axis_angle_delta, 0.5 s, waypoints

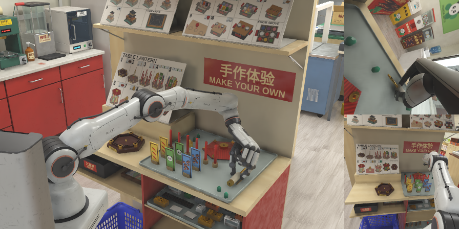R 478 -548 31, -46 22 -86, -42 -91 0, 8, tips 22 45 176, 22 86 178, 9 62 104, -14 57 93, -30 56 84. Base. Camera -814 -572 831, 90 21 -39, 22 -97 0

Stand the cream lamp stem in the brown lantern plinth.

position: 0.0 0.0 1.9; rotation: 0.94 -0.25 -0.25 0.1; gripper: 0.0; thumb: 0.2 2.4 -0.8; index: 0.4 -2.4 -0.9; middle: 0.0 0.0 -0.9; ring: 0.0 0.0 -0.8; little: 0.1 0.2 -0.7
base: 0.0 0.0 0.0
